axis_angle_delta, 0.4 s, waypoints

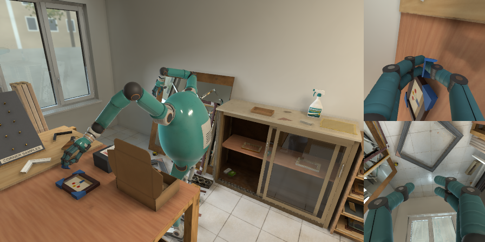R 382 -307 127, 36 -7 -93, 24 97 2, 35, tips 0 -27 146, 12 26 147, -12 26 147. L 262 751 46, 12 86 -50, 16 -51 -85, 0, tips 0 8 145, 12 -6 146, -12 -9 146. Base. Camera -608 1313 637, 38 -84 -38, -91 -42 2

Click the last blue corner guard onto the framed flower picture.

right position: 0.0 0.0 0.0; gripper: 3.5; thumb: 0.0 0.0 0.0; index: 0.0 0.0 0.0; middle: 0.0 0.0 0.0
left position: 0.2 0.0 -1.5; rotation: 0.98 0.09 0.14 2.3; thumb: 0.0 -1.0 -0.5; index: 0.0 0.9 -0.4; middle: 0.0 0.6 -0.3
base: 0.0 0.0 0.0
